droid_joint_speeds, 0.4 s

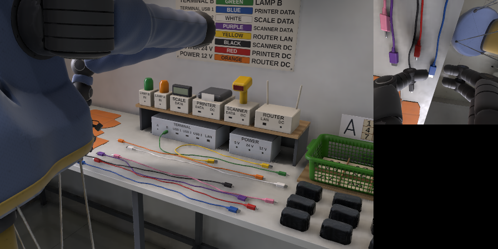R joints 85 6 -111 115 -67 -13 12, 482 161 32, -4 9 -99, -100 -8 3, 29, tips 0 -27 158, 15 25 160, -15 25 160. Torso joints 779. Base. Camera -550 -763 662, 85 39 -35, 42 -91 0

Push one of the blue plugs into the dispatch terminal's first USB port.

[-0.05, 0.01, -0.03, -0.09, 0.03, 0.02, -0.08, 0.81, 0.000, 0.000, 0.000, 0.000, 0.000, 0.000, 0.000, 0.000, 0.000, 0.000, 0.000, 0.000, 0.000]
